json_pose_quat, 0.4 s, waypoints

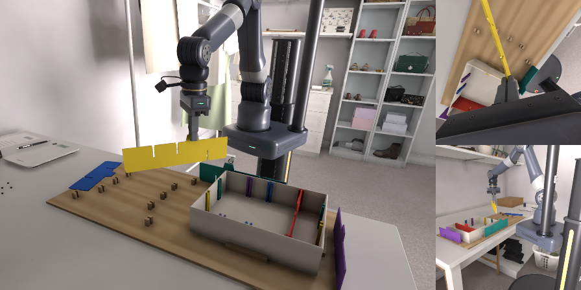R 510 115 218, -1 -2 -100, -40 -92 3, 2. Base. Camera 955 624 452, -68 -64 -36, -69 72 4
{"arm": {"position": [0.510, 0.115, 0.218], "rotation": [0.013, 0.979, -0.205, -0.003], "gripper": 0.002}, "base": [0.000, 0.000, 0.000]}

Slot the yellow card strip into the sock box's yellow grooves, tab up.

{"arm": {"position": [0.486, 0.264, 0.218], "rotation": [-0.003, 0.903, -0.429, -0.001], "gripper": 0.000}}
